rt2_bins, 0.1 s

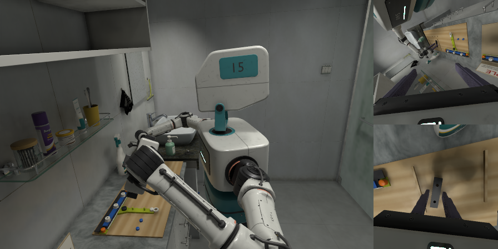R 423 -436 33, 0 0 -100, -57 -82 0, 42. L 381 170 423, 16 -86 -48, 39 50 -77, 128. Base. Camera 296 804 765, -11 -94 -33, -99 13 -7

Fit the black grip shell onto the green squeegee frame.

0 128 128 126 128 128 128 171 128 128 128 128 128 128 0 128 128 128
